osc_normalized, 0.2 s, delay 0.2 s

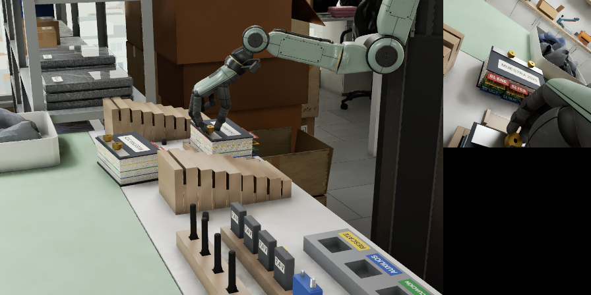R 350 -475 109, 0 0 -100, 55 -84 0, 15, tips 20 40 148, 31 74 149, 7 73 149, -14 52 67. Base. Camera 1785 357 583, -83 -46 -31, -48 87 -1

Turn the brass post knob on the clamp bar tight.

[0.003, 0.001, 0.000, -0.001, -0.002, -0.339, 1.00, 0.000, 0.000, 0.000, 0.000, 0.000, 0.000, 0.000, 0.000, 0.000, 0.000, 0.000, 0.000, 0.000, 0.000, 0.000]
